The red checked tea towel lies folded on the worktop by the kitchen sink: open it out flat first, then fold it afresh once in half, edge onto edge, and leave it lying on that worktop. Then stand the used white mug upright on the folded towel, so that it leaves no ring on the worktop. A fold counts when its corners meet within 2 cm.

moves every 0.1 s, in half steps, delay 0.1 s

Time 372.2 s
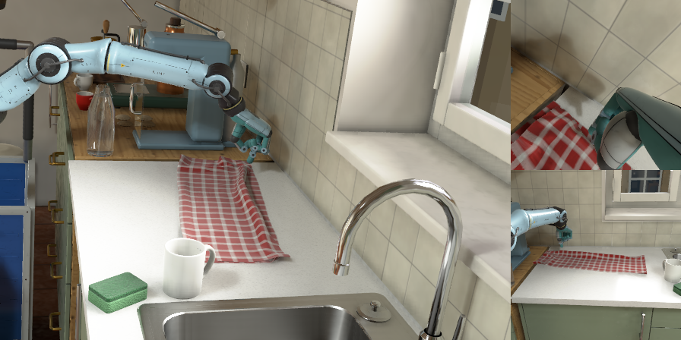C520 R514664726499600503596500527000t525552596i520557648m507552588r488548579l474546571e375604711

R491530473
R493532489498502499500
R496534494
R498532499
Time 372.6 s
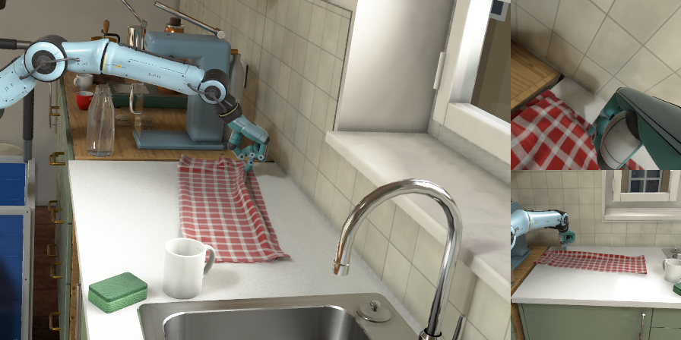C520 R513669721500600500597500524000t525552596i520557648m507552588r488548579l474546571e373603710

R498528499
R497520501
hold
hold
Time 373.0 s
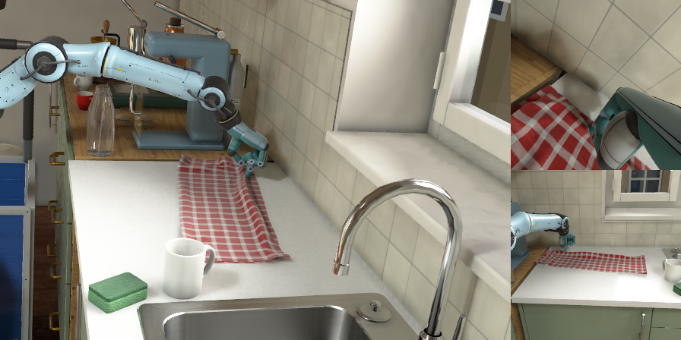C520 R514672721500600500597500524000t525552596i520557648m507552588r488548579l474546571e373603710

hold
hold
hold
R496494499
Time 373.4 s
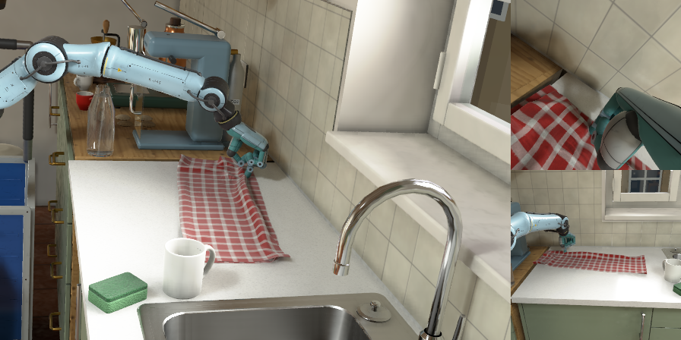C520 R513672722500600500597500524000t525552596i520557648m507552588r488548579l474546571e373603710

R494486498
R490478498
R486474497
R485470495
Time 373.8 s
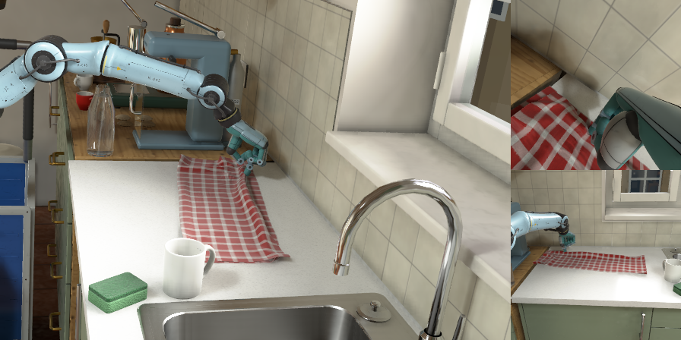C520 R513670721500600500597500524000t525552596i520557648m507552588r488548579l474546571e372602710

R489464490
R498458482
R510452474
R530456460
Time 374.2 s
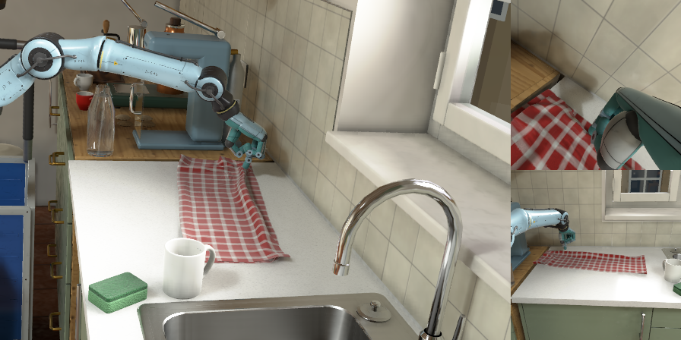C520 R512663719500600500597500524000t525552596i520557648m507552588r488548579l474546571e371601709

R548462449
R555474448
R549482454
R530488470
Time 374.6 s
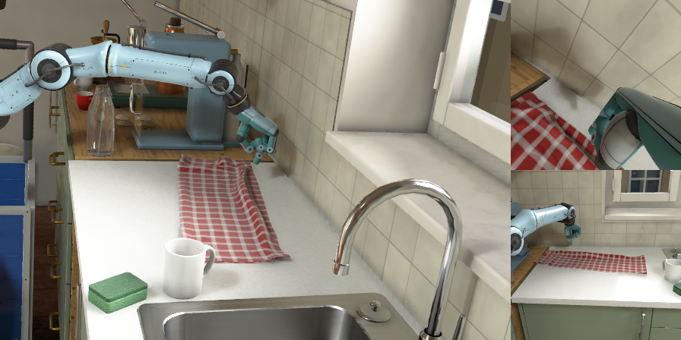C520 R519658712500600500597500524000t525552596i520557648m507552588r488548579l474546571e378607706

hold
hold
hold
hold
